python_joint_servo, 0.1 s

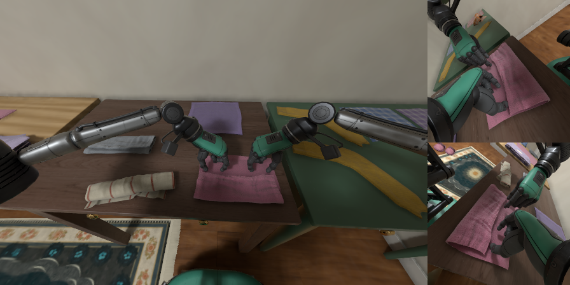R joints 91 60 -85 109 111 -62 -47, 458 -126 805, -8 0 -100, 2 100 0, 22, tips 15 21 124, 15 73 125, 7 43 74, -10 40 66, -21 39 60. L joints 85 43 -79 106 99 -62 -33, 455 21 803, -8 0 -100, 0 100 0, 23, tips 15 -20 125, 15 -73 125, 7 -43 74, -10 -41 66, -22 -39 60. Torso joints 154. Base. Head 3 32. Camera 195 5 1194, 69 4 -72, 5 -100 -1
right.servo_j([1.583, 1.040, -1.478, 1.896, 1.935, -1.080, -0.819])
right.gripper.move(0.022)
right.move_thumb(0.015, 0.021, 0.124)
right.move_index(0.015, 0.073, 0.125)
right.move_middle(0.007, 0.043, 0.074)
right.move_ring(-0.010, 0.040, 0.066)
right.move_little(-0.021, 0.039, 0.060)
left.servo_j([1.487, 0.751, -1.371, 1.847, 1.735, -1.083, -0.574])
left.gripper.move(0.023)
left.move_thumb(0.015, -0.020, 0.125)
left.move_index(0.015, -0.073, 0.125)
left.move_middle(0.007, -0.043, 0.074)
left.move_ring(-0.010, -0.041, 0.066)
left.move_little(-0.022, -0.039, 0.060)
torso.move(0.154)
base.move(0.000, 0.000, 0.000)
head.move(0.052, 0.557)

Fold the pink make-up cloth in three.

right.servo_j([1.585, 0.988, -1.463, 1.777, 2.012, -1.165, -0.855])
right.gripper.move(0.018)
right.move_thumb(0.015, 0.023, 0.124)
right.move_index(0.015, 0.070, 0.125)
right.move_middle(0.006, 0.044, 0.074)
left.servo_j([1.489, 0.714, -1.349, 1.735, 1.826, -1.157, -0.629])
left.gripper.move(0.019)
left.move_thumb(0.015, -0.023, 0.125)
left.move_index(0.015, -0.070, 0.125)
left.move_ring(-0.010, -0.041, 0.065)
left.move_little(-0.021, -0.039, 0.060)
